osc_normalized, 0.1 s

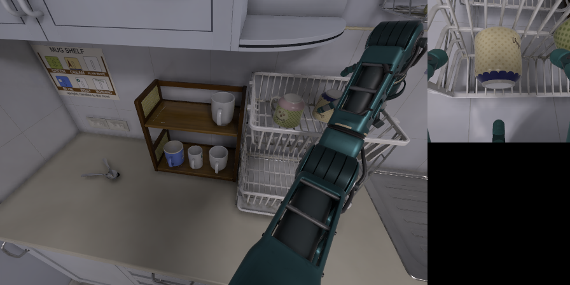R 626 -403 442, 72 -5 -70, 42 83 37, 134, tips 0 -75 152, 65 38 152, -65 38 152. Base. Head -1 41. Camera 114 -2 725, 75 -2 -66, -2 -100 0

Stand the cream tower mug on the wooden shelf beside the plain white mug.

[0.005, 0.002, -0.002, 0.012, -0.005, -0.003, -0.81, 0.000, 0.000, 0.000, 0.000, 0.000, 0.000, 0.000, 0.000, 0.000, 0.000, 0.000, 0.000, 0.000, 0.000]
